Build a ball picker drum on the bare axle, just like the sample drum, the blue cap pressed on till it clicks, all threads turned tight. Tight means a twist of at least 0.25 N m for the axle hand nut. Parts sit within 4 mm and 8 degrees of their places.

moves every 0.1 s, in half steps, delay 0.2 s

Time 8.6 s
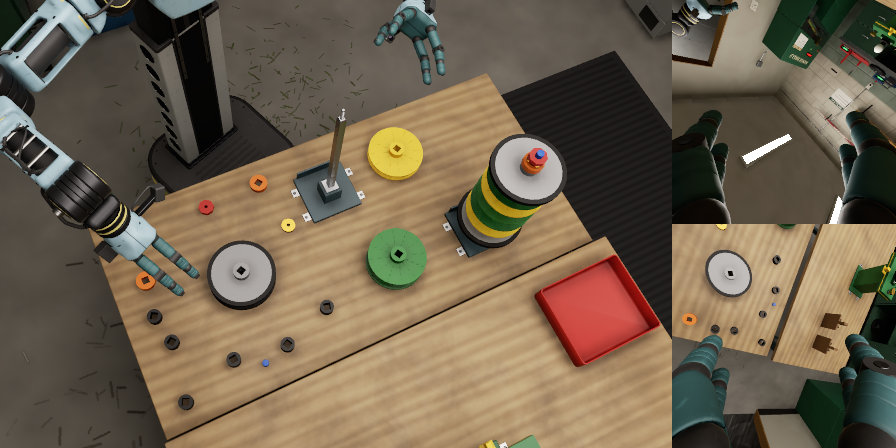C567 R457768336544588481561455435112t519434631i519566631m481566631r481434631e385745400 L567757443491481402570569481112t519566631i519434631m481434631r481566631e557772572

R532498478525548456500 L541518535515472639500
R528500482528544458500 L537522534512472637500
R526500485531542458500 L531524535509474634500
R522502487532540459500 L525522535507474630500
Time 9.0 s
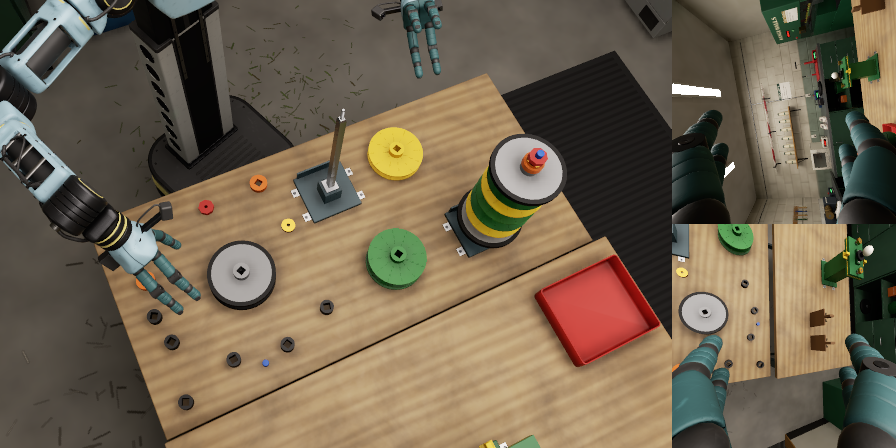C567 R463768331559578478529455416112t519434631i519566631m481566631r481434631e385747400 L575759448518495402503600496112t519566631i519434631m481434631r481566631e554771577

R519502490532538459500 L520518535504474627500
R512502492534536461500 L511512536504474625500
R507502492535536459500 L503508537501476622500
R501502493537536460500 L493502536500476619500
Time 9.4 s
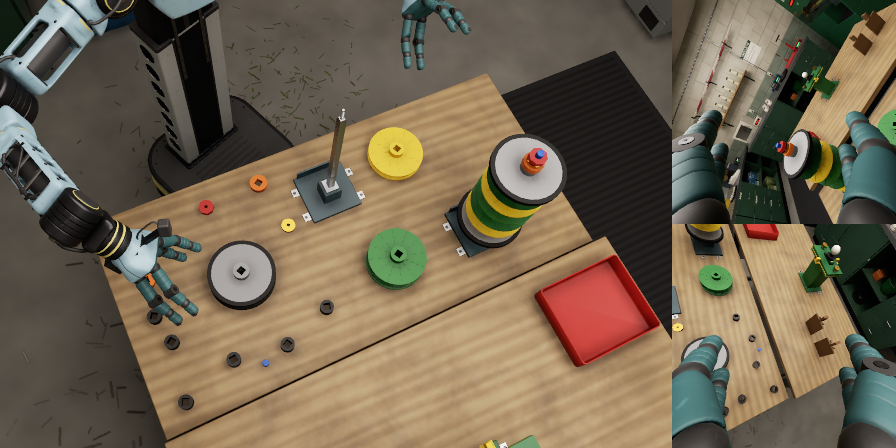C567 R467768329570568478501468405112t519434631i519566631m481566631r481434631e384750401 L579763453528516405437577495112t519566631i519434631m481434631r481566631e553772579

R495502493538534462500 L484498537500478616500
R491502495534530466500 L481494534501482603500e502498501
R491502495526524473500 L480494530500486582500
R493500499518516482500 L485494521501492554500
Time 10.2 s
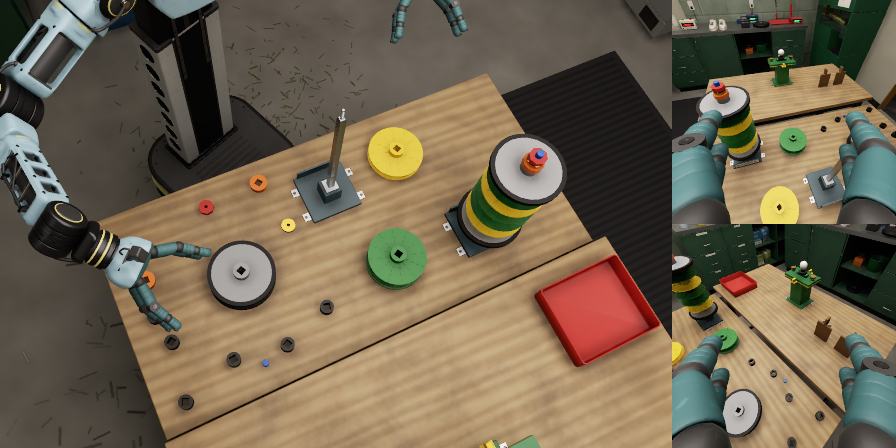C567 R466769327582552475471500404112t519434631i519566631m481566631r481434631e383759405 L575763461517540410402500481112t519566631i519434631m481434631r481566631e552772580

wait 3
R499496504 L499498504
R499494507
L498498506
hold
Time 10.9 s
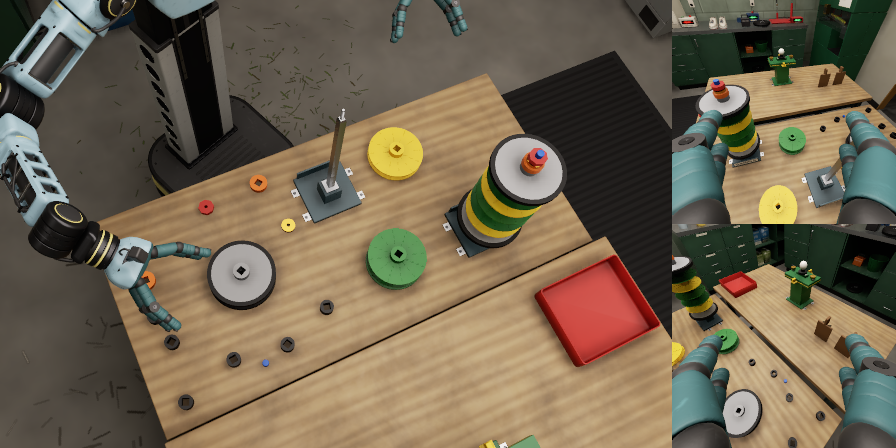C567 R466769327582552475471500404112t519434631i519566631m481566631r481434631e383759405 L575763461517540410402500481112t519566631i519434631m481434631r481566631e552772580

L499500504
hold
hold
B501502496
B505506484
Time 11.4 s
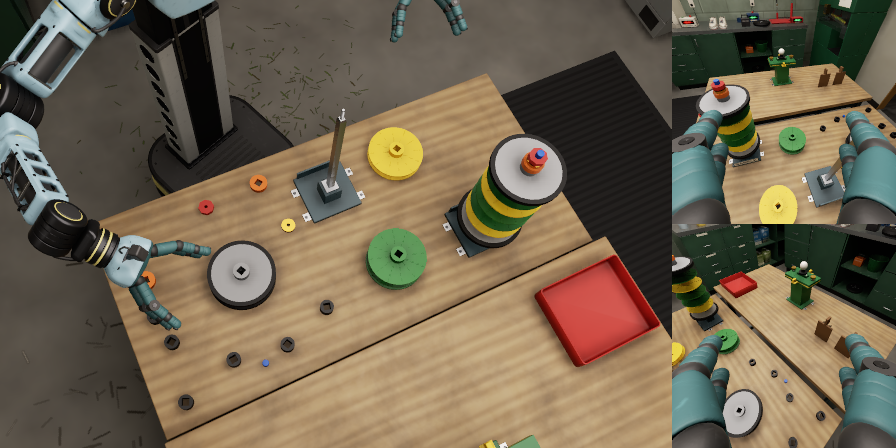C567 R466768327582552475471500404112t519434631i519566631m481566631r481434631e383759405 L575763461517540410402500481112t519566631i519434631m481434631r481566631e552772580

B511512466
R503498503 B517518449
B521522437
B524525431
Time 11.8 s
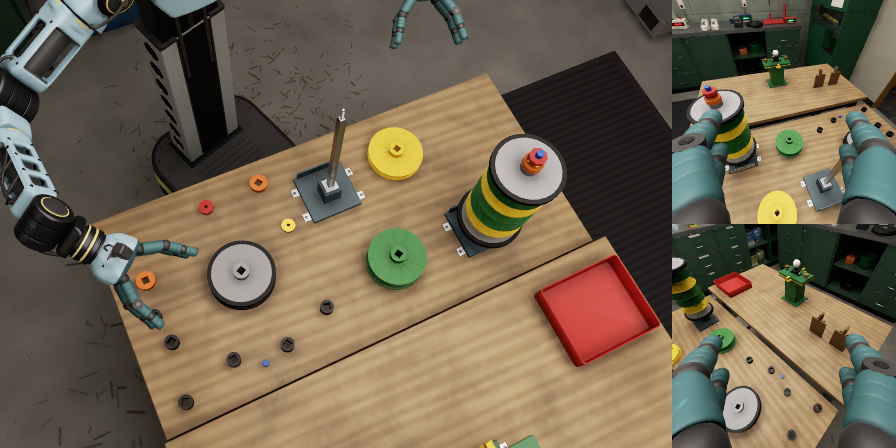C567 R455768327580551468463500407112t519434631i519566631m481566631r481434631e380759411 L575763452510540409401500489112t519566631i519434631m481434631r481566631e563772572

B524525430
B522523435
B518519446
B513514461
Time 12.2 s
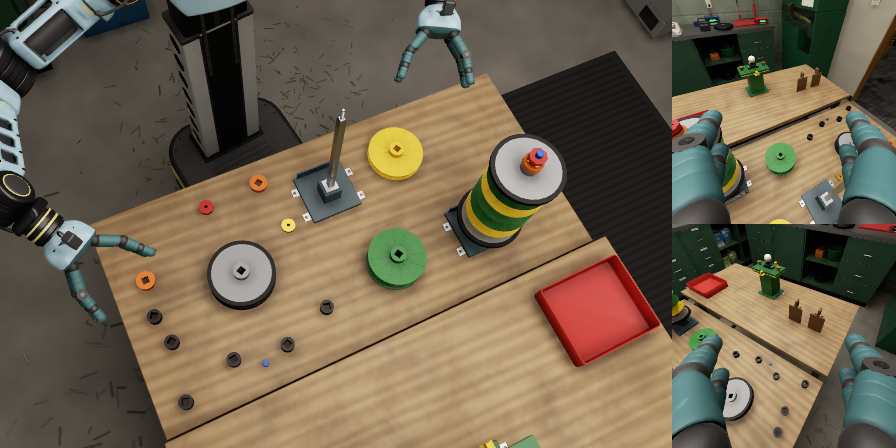C567 R435768329572552453445500416112t519434631i519566631m481566631r481434631e376759427 L577764428492540409400500509112t519566631i519434631m481434631r481566631e586772549

B507507479
hold
hold
hold
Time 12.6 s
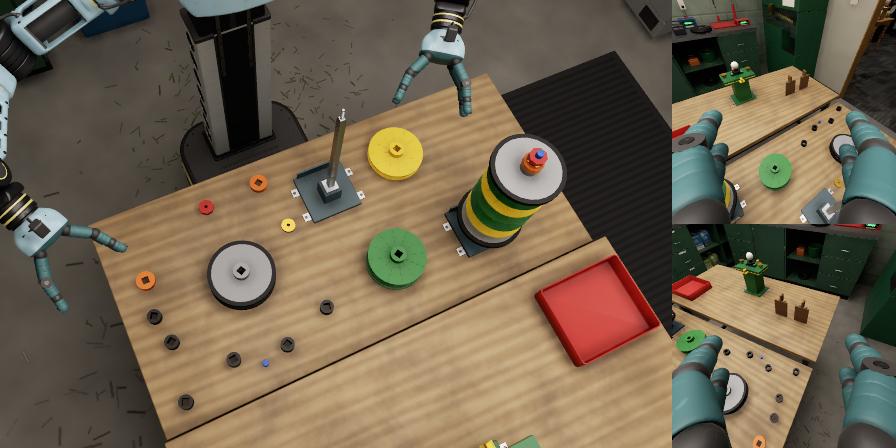C567 R426768331568552448439500421112t519434631i519566631m481566631r481434631e375759433 L575764419485540410401500516112t519566631i519434631m481434631r481566631e594772539

hold
hold
hold
hold
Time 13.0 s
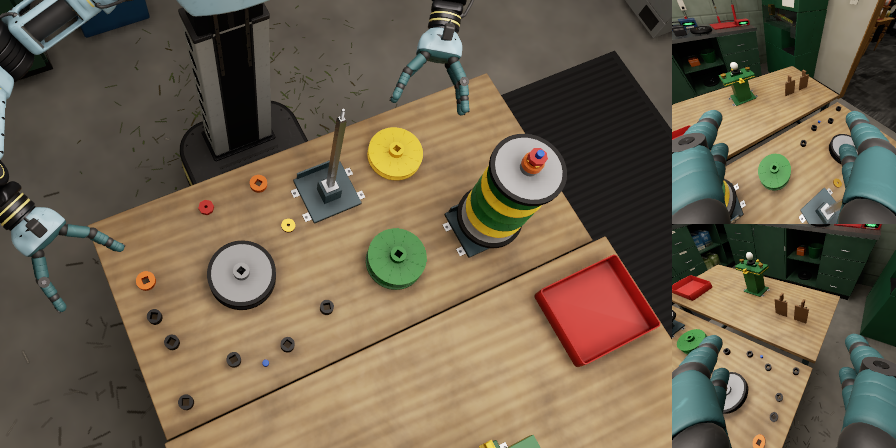C567 R425769331568552448439500420112t519434631i519566631m481566631r481434631e375759433 L574763420485540409401500516112t519566631i519434631m481434631r481566631e594772539

hold
hold
R499502504 L500502503
R500508503e501508498 L500510503e501510498
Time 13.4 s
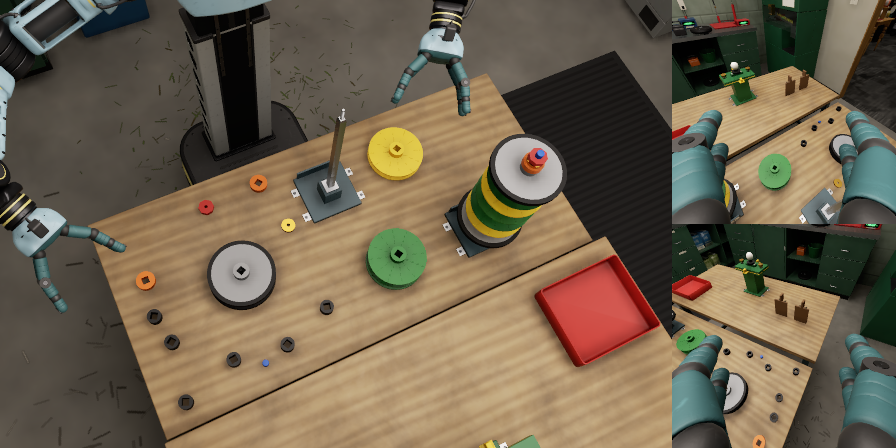C567 R426768331568552448439500420112t519434631i519566631m481566631r481434631e375759433 L574763420485540409401500516112t519566631i519434631m481434631r481566631e594772539

R500520503e501520498 L500520503e501522498
R500532503e501534498 L500532503e501534498
R500542503e500544500 L500544503e500546500
R500554503e500554500 L500556503e499554502
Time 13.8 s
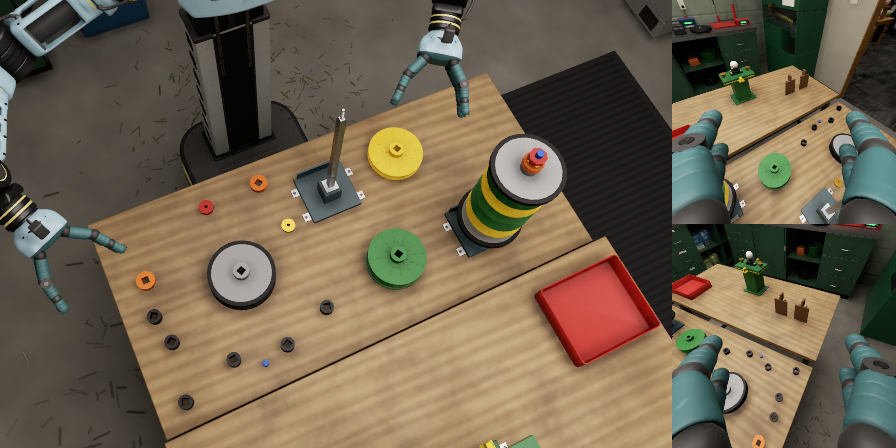C567 R426771331568552448439500420112t519434631i519566631m481566631r481434631e375762433 L574766420485540409401500516112t519566631i519434631m481434631r481566631e594774539

R500566503e502560501 L500568503e497562503
R502566504e502564501 L502568504e497562503
R502562504e500562500 L502562504e499560502
R502556504e500558500 L502556504e500558500
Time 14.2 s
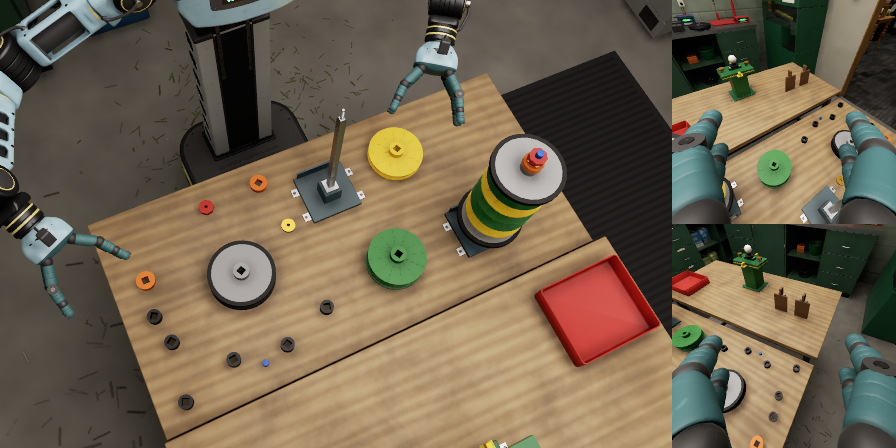C567 R426781331568552448439500420112t519434631i519566631m481566631r481434631e375771433 L574776420485540409401500516112t519566631i519434631m481434631r481566631e593783540

R500556503e500556500 L500556503e501558498
R499556504e500556500 L500556503e500558497
R499554504e501556498 L500556503e501556498
R500554503e501556498 L500556503e500556500
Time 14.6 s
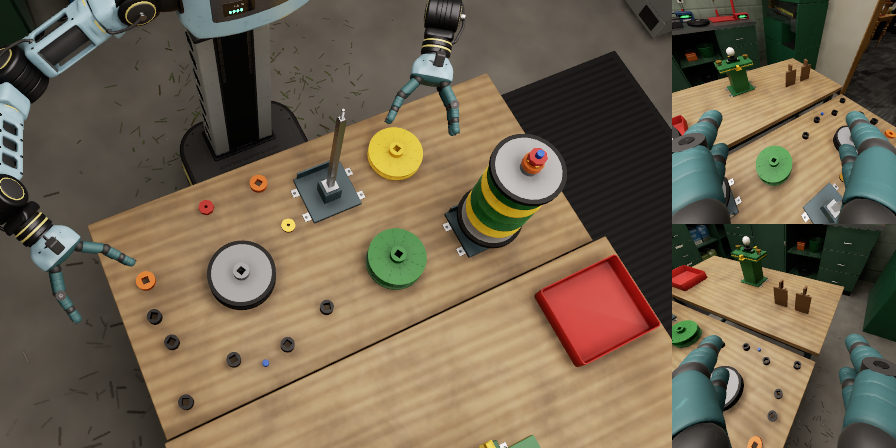C567 R426791331568552448439500420112t519434631i519566631m481566631r481434631e375781433 L575785420485540409401500516112t519566631i519434631m481434631r481566631e593793540

R500552503e501554498 L500554503e501554498
R500554503e501554498 L500556503e500556500
R500552503e500554500 L500554503e501554498
R500554503e500556500 L500554503e500556500
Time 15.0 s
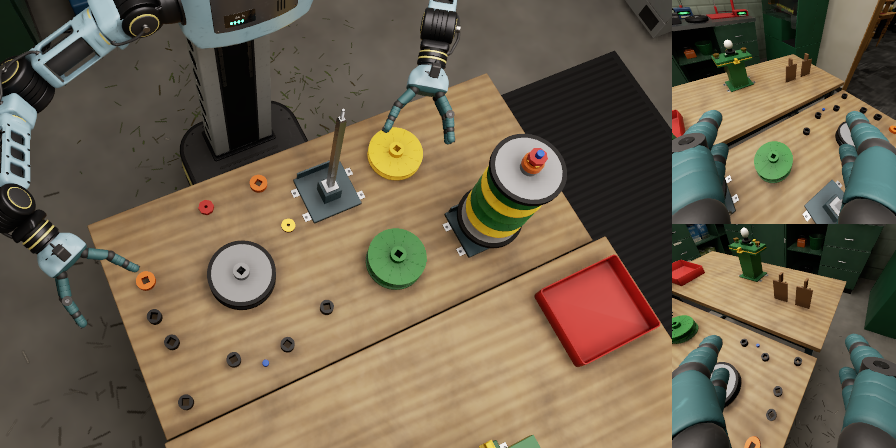C567 R426800331568552448439500420112t519434631i519566631m481566631r481434631e375790433 L574794420485540409401500516112t519566631i519434631m481434631r481566631e593802540

R500552503e500554500 L500552503e501554498
R500552503e500554500 L500552503e501556498
R500554503e500556500 L500556503e500556500
R500554503e500556500 L500556503e500556500
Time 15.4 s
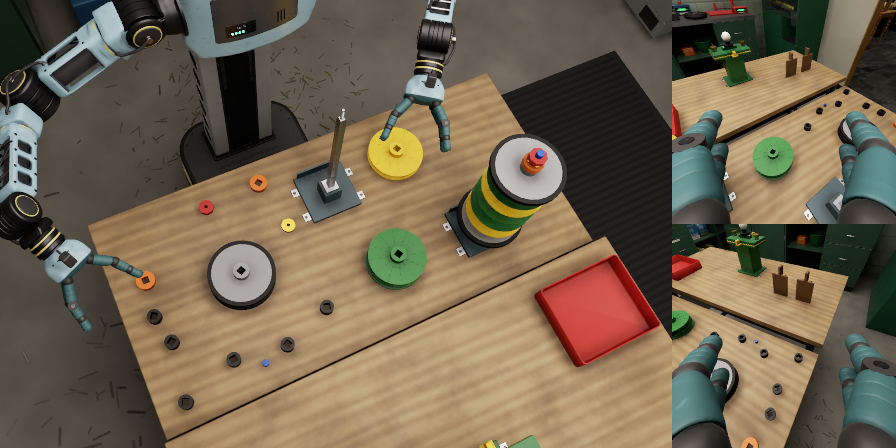C567 R426808331568552448439500420112t519434631i519566631m481566631r481434631e375798433 L574803420485540409401500516112t519566631i519434631m481434631r481566631e593810540

R500552503e500554500 L500552503e501554498
R500552503e500554500 L500552503e501556498
R500552503e500554500 L500552503e501556498
R500554503e500556500 L500554503e500556500
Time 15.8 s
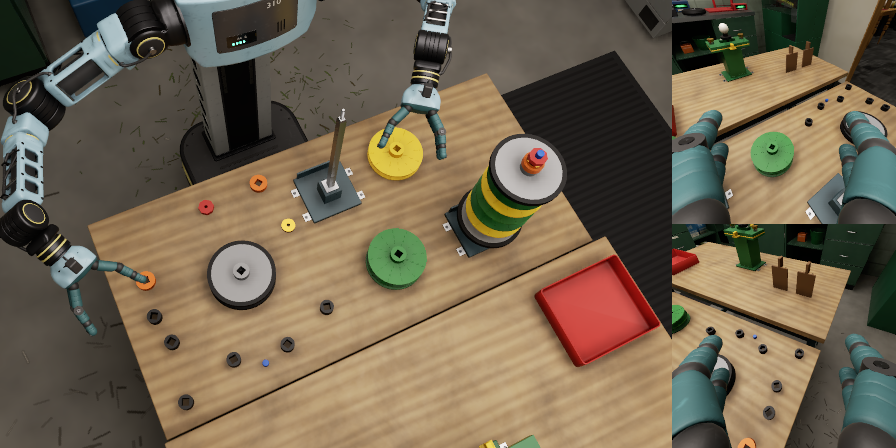C567 R426817331568552448439500420112t519434631i519566631m481566631r481434631e375807433 L574812420485540409401500516112t519566631i519434631m481434631r481566631e593819540

R500550503e500552500 L500552503e501554498
R500542503e498548499 L500544503e503550497
R500530503e498538499 L500532503e504540495
R500518503 L500518503e504526495
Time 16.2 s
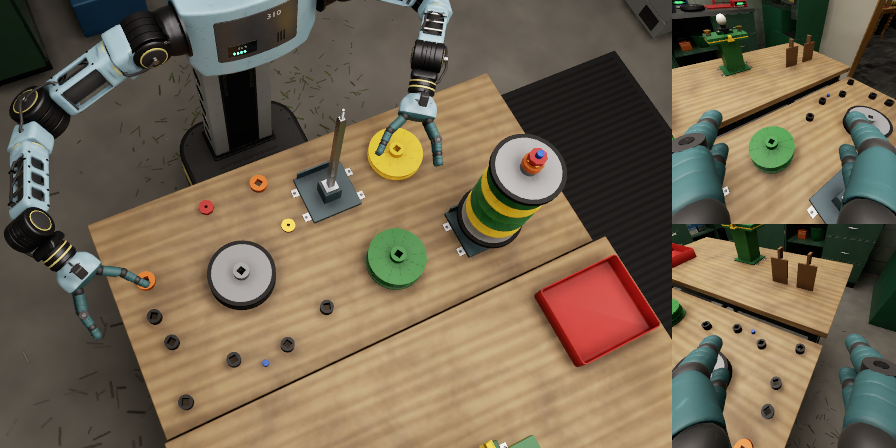C567 R426826331568552448439500420112t519434631i519566631m481566631r481434631e375816433 L574821420485540409401500516112t519566631i519434631m481434631r481566631e593828540

hold
hold
hold
R498518517500494500500t500502500i500498500m500498500r500502500
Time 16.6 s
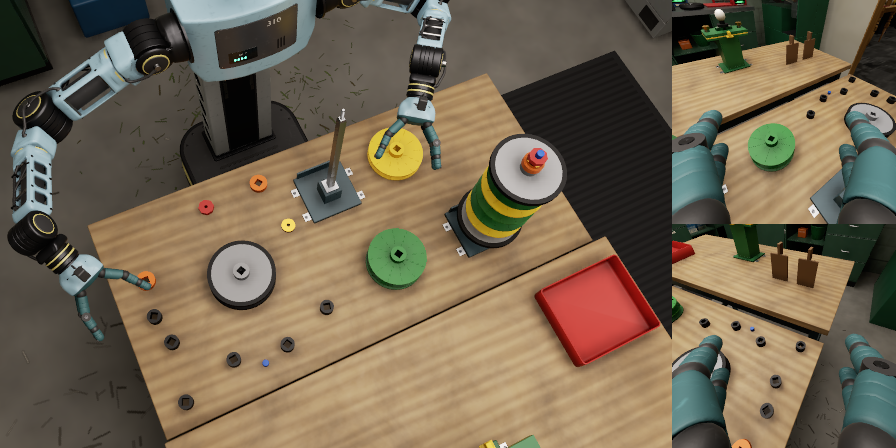C567 R426828331568552448439500420112t519434631i519566631m481566631r481434631e375819433 L574823420485540409401500516112t519566631i519434631m481434631r481566631e594831539

R495540533500486500500t500512500i500488500m500488500r500512500
R490566555498474499500
R484586571498466499500t500511500i500489500m500489500r500511500
R476600580498460499500t500511499i500490499m500490499r500510499 L500500503
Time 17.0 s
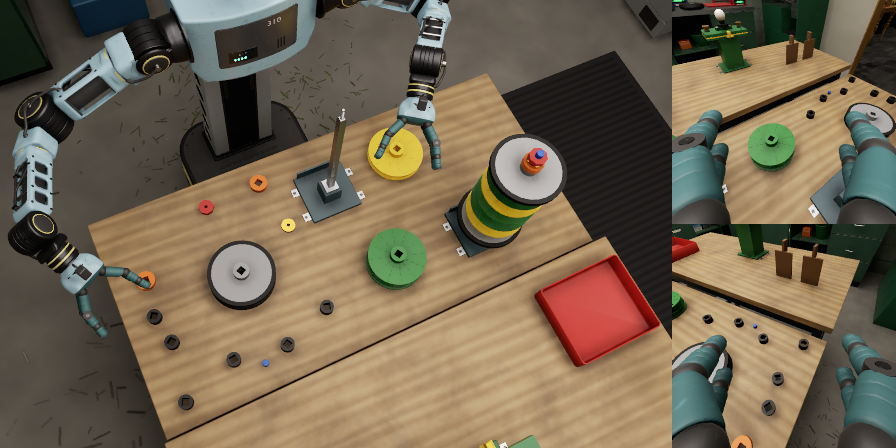C567 R425833335571551452444500417097t519444632i519557632m481557632r481443632e375823435 L575823420485540409401500516112t519566631i519434631m481434631r481566631e594831539

R471606583500456500500t500511500i500489500m500489500r500511500
R464608582500454500500t500511500i500489500m500489500r500511500
R459608581501452498500t500505500i500489500m500489500r500511500
R456608578501452498500t500505500i500496500m500496500r500504500
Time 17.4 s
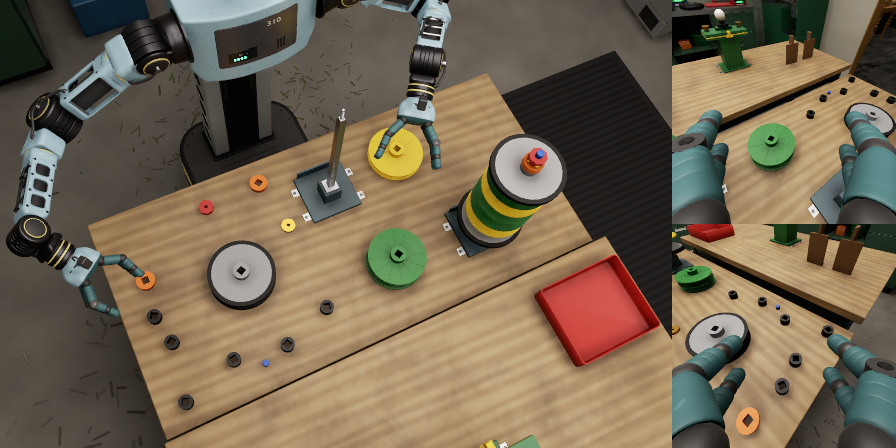C567 R421849348580551469464500407073t519456631i519545631m481545631r481455631e377832441 L574823420485540409401500516112t519566631i519434631m481434631r481566631e594831539

R459608575501452498500t500504500i500496500m500496500r500504500
R471606567500456500500i500496500m500496500r500504500e513508488
R486602556500464500500t500506499i500490499m500490499r500510499e516510485
R504586541500474500500t500502500i500498500m500498500r500502500
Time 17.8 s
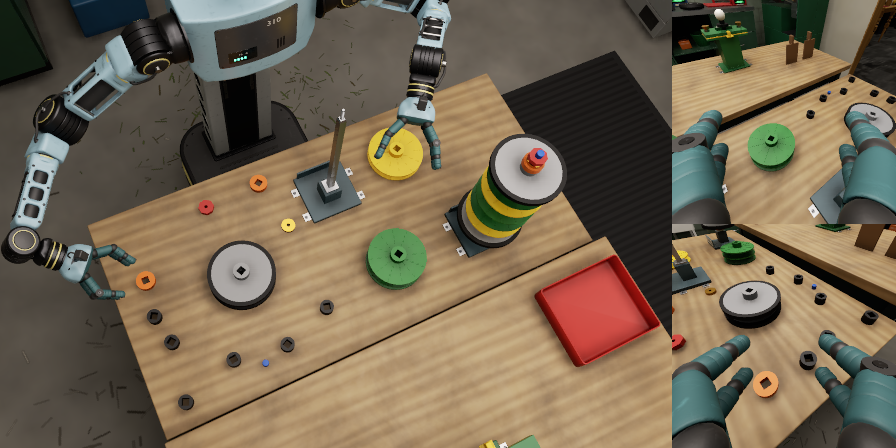C567 R415866360586550490489500401061t519462631i519539631m481539631r481461631e379836441 L574823420485540409401500516112t519566631i519434631m481434631r481566631e594831539

R516568524t500499500i500501500m500501500r500499500
R518540513
R512520505
hold
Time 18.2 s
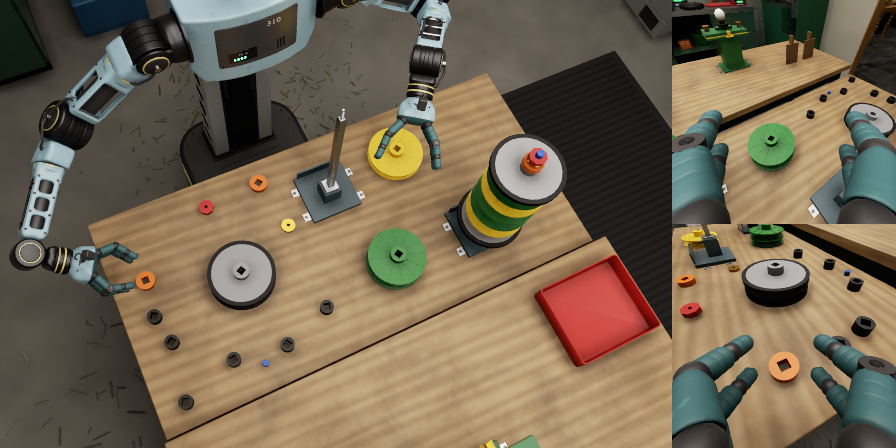C567 R416879365587549500500500400058t519463631i519537631m481537631r481463631e381838439 L575823420485540409401500516112t519566631i519434631m481434631r481566631e594831539

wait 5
R499498502
hold
hold
hold
R516512500
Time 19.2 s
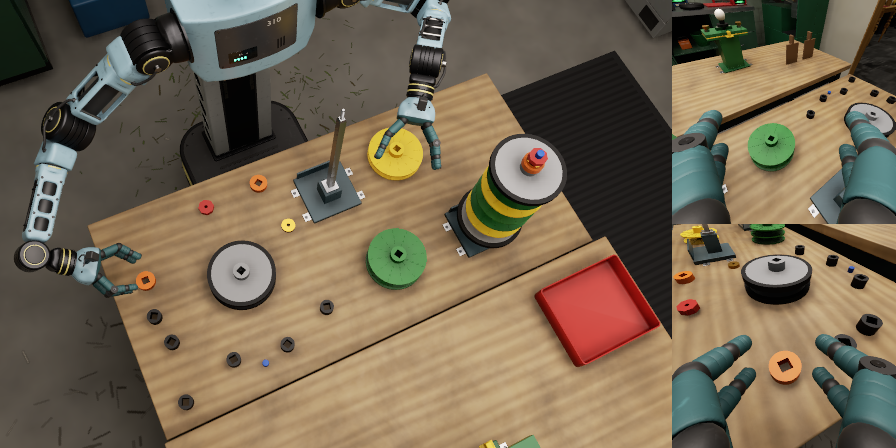C567 R417880365587550500500500400059t519462631i519537631m481537631r481463631e382838439 L575823420485540409401500516112t519566631i519434631m481434631r481566631e594831539

R530524499
R538536499
R537540500
R527540502
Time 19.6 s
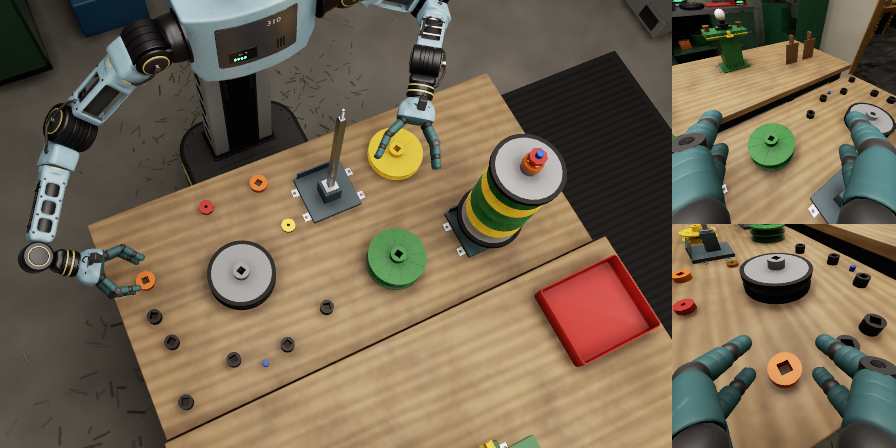C567 R420883365587550500500500400059t519462631i519537631m481537631r481463631e383840439 L574823420485540409401500516112t519566631i519434631m481434631r481566631e594831539

R517536502499500502500t500506500i500494500m500494500r500506500
R509526502t500512500i500488500m500488500r500512500
R504516501t500512500i500488500m500488500r500512500
Ri500492500m500492500r500508500
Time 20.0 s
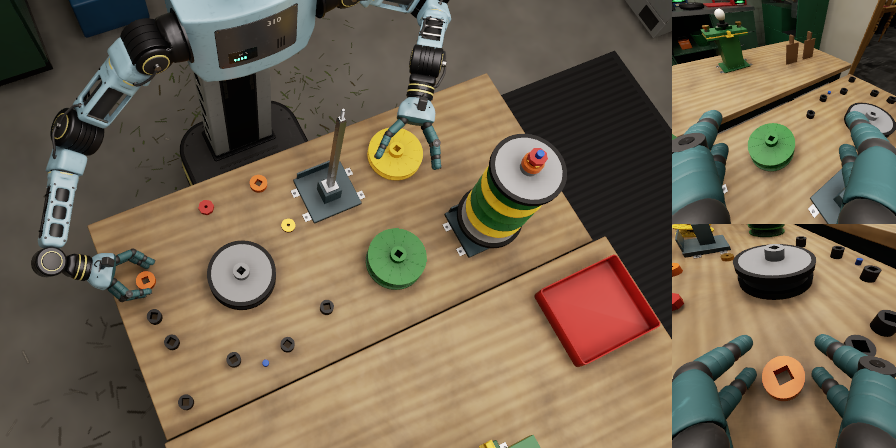C567 R424889365587550500500500400049t519468631i519533631m481533631r481467631e386842438 L575823420485540409401500516112t519566631i519434631m481434631r481566631e594831539

R500496503t500501500i500496499m500495499r500505499
R502478504t500503499i500493498m500491498r500510498
R506456505500498500500
R525426514500492500500m500490498
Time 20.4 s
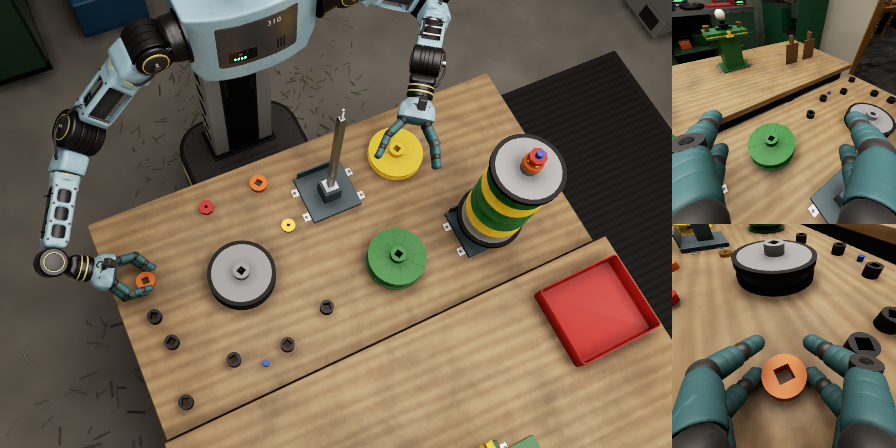C567 R424889365586550500500500400034t519474631i519524631m481529632r481471632e386842438 L575823420485540409401500516112t519566631i519434631m481434631r481566631e594831539

R547406528500484500500
R573398541500478500500r500510498
R589398550501472498500e482482503
R599402554501468498500
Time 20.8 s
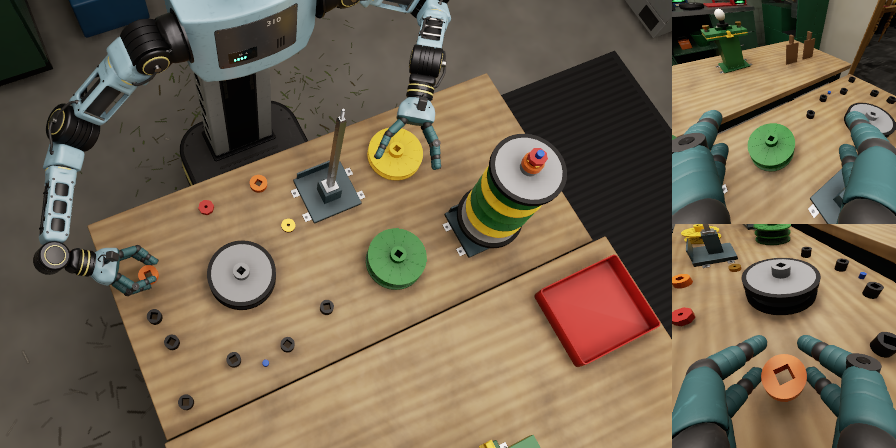C567 R430876368586551506507500400027t519477630i519520630m481529631r481471631e382840441 L574823420485540409401500516112t519566631i519434631m481434631r481566631e594831539

R603402555500466497500
R605404556500466497500
R604404557500468497500
R604402557501470498500
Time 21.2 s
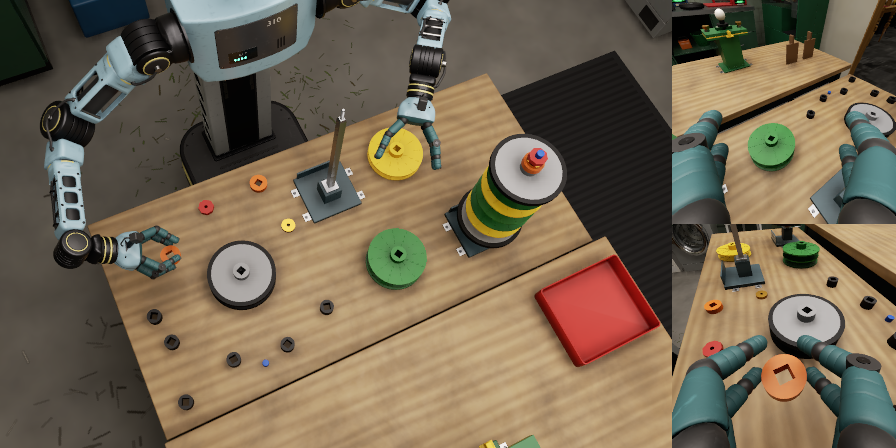C567 R446861376584551520524500403027t519477630i519520629m481529631r481471631e381838439 L575823420485540409401500516112t519566631i519434631m481434631r481566631e594831539

R602402559501472498500
R602402559501474498500
R601400561500480497500
R599398559500486497500
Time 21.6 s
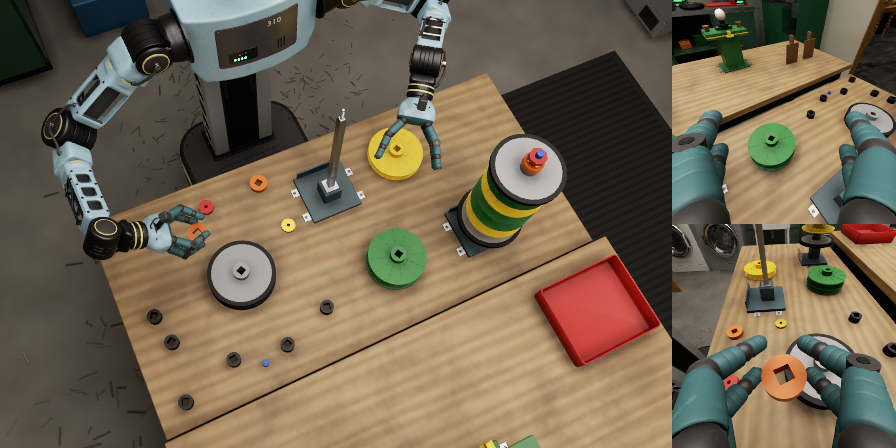C567 R462846385579551534539500408027t519477630i519520629m481529631r481471631e384836433 L575823420485540409401500516112t519566631i519434631m481434631r481566631e594831539

R597398559500492497500
R595396561
R593394561501502498500
R591392563500510497500
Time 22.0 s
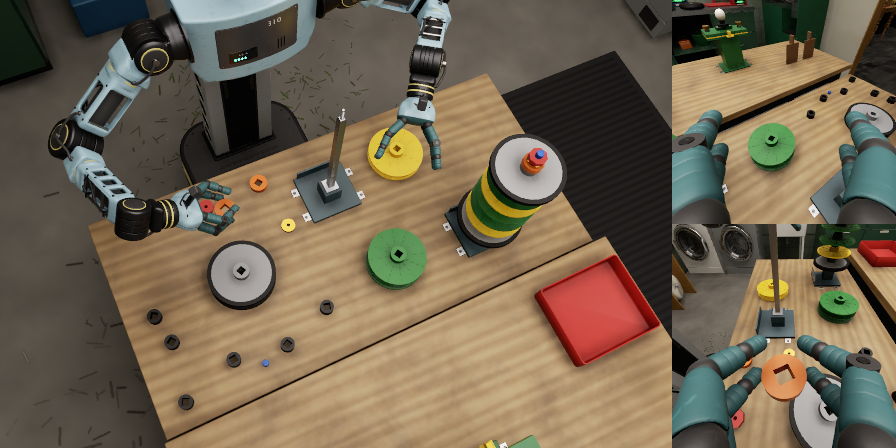C567 R478830394577551539545500411027t519477630i519520629m481529631r481471631e390834425 L575823420485540409401500516112t519566631i519434631m481434631r481566631e594831539

R588390563500516497500
R586390566500522497500
R583388566500526497500
R583388566500532497500
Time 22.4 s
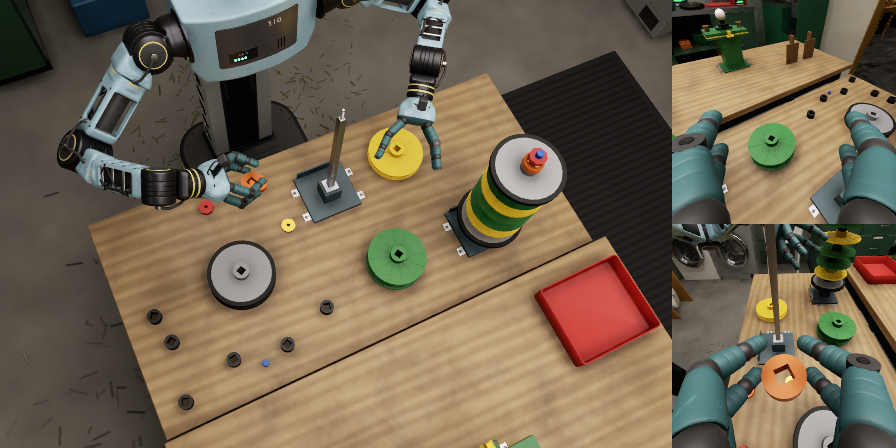C567 R493813404579551533539500408027t519477630i519520629m481529631r481471631e397831417 L575823420485540409401500516112t519566631i519434631m481434631r481566631e594831539

R583386566500534497500
R582384568501536496500
R582386568501538496500
R582394570500536497500
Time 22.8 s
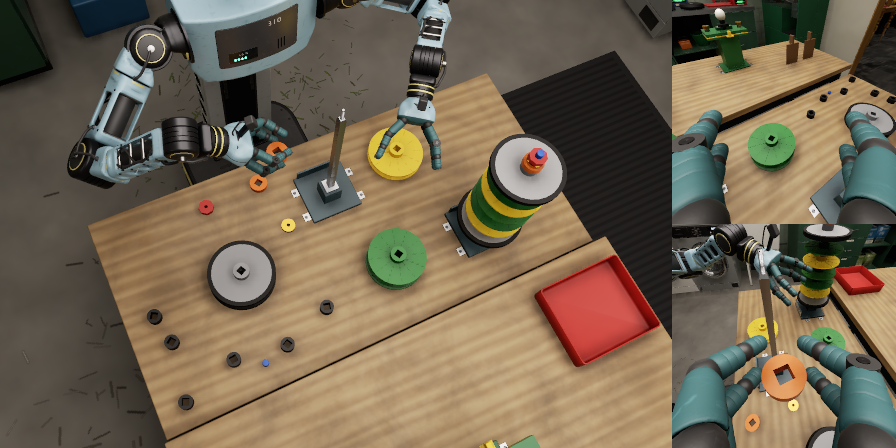C567 R506796414584551519522500402027t519477630i519520629m481529631r481471631e407822408 L575823420485540409401500516112t519566631i519434631m481434631r481566631e594831539

R580406569500532497500
R571432564500524497500
R557458554500516497500
R535480536
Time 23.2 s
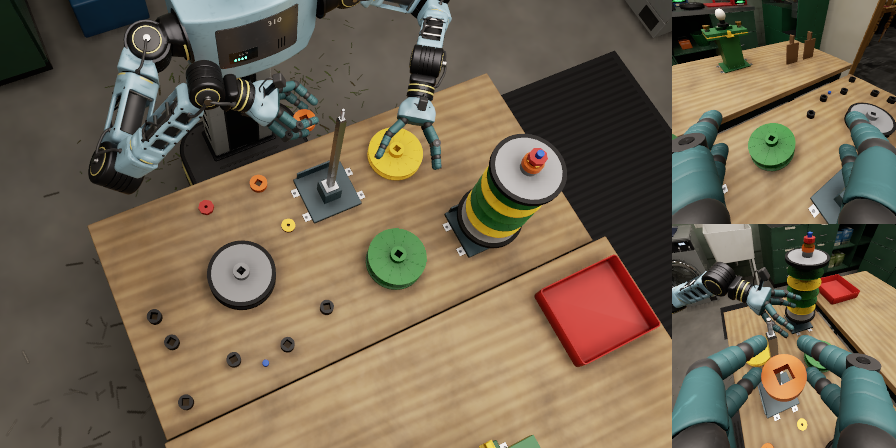C567 R519781424586551503504500400027t519477630i519520629m481529631r481471631e423808400 L575823420485540409401500516112t519566631i519434631m481434631r481566631e594831539

hold
R505496507
hold
hold
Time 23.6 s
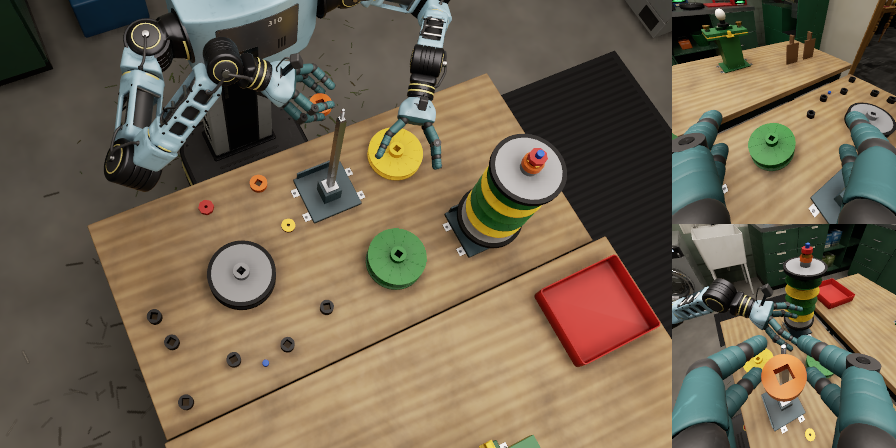C567 R524779428586550500500500400027t519477630i519520629m481529631r481471631e429804400 L575823420485540409401500516112t519566631i519434631m481434631r481566631e594831539

hold
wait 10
R511500502
R527500502
R544502501
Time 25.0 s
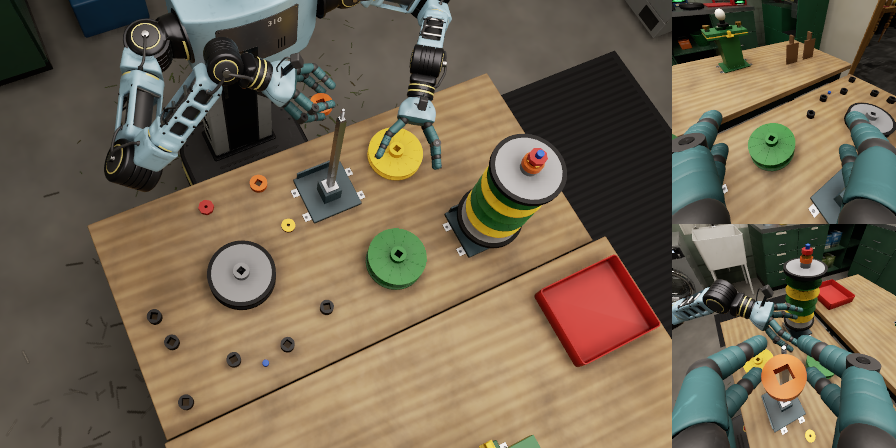C567 R525779428587550500500500400027t519477630i519520629m481529631r481471631e429804400 L575823420485540409401500516112t519566631i519434631m481434631r481566631e594831539

R551502502502500501500
R548508502
R541514501
R526530501
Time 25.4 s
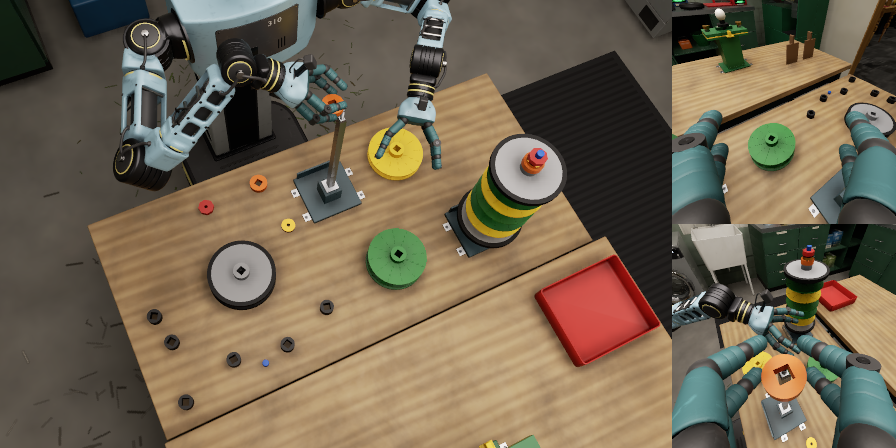C567 R532779428586551501501500400027t519477630i519520629m481529631r481471631e436802400 L575823420485540409401500516112t519566631i519434631m481434631r481566631e594831539

R511542502
R502552501
R496558502
R496564502
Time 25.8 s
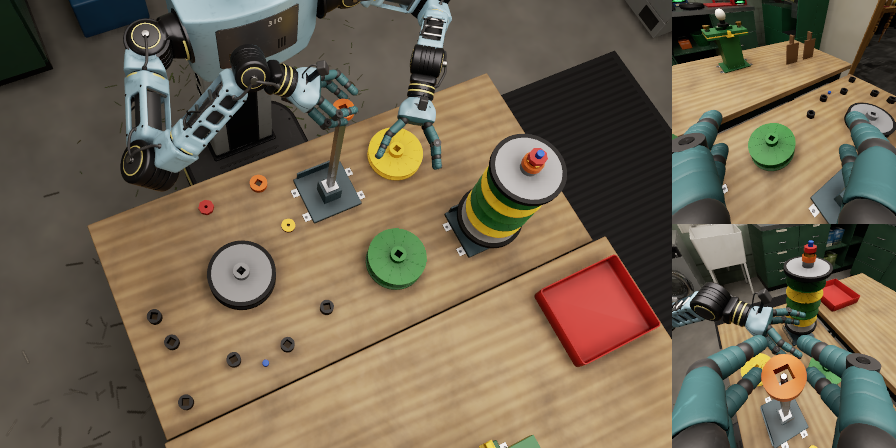C567 R536785428586551501500500400027t519477630i519520629m481529631r481471631e437806400 L575823420485540409401500516112t519566631i519434631m481434631r481566631e594831539

R496574502
R497596500
R499618502
R497634500
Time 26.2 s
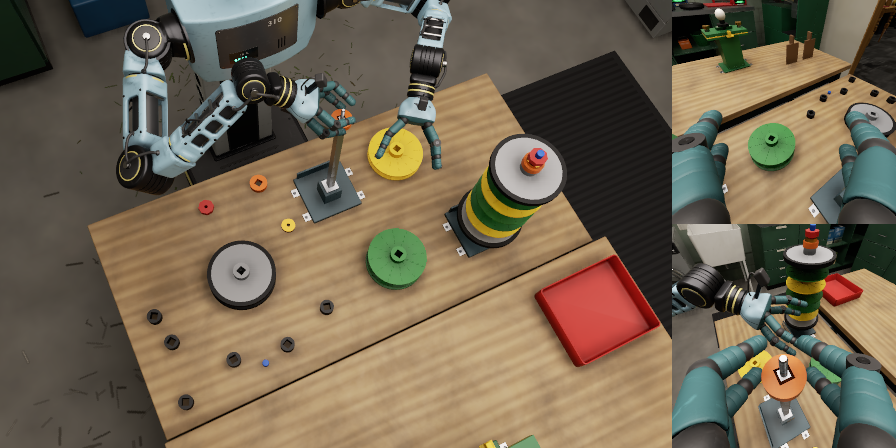C567 R536797428586551500500500400027t519477630i519520629m481529631r481471631e432813401 L575823420485540409401500516112t519566631i519434631m481434631r481566631e594831539

R496644502e444576528
R495646503e446568532
R496648505
R497648503
